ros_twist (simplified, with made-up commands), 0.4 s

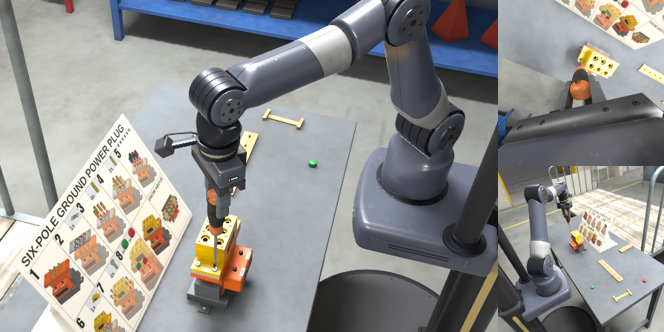R 406 396 1128, 0 0 -100, 68 -74 0, 31. Base. Camera 187 1100 1893, 17 -72 -68, -96 -27 4

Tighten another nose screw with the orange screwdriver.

twist: {linear: {x: 0.006, y: -0.003, z: 0.000}, angular: {x: 0.00, y: 0.00, z: 2.24}}
gripper: {position: 0.021}
cmd_vel: {linear: {x: 0.000, y: 0.000}, angular: {z: 0.000}}
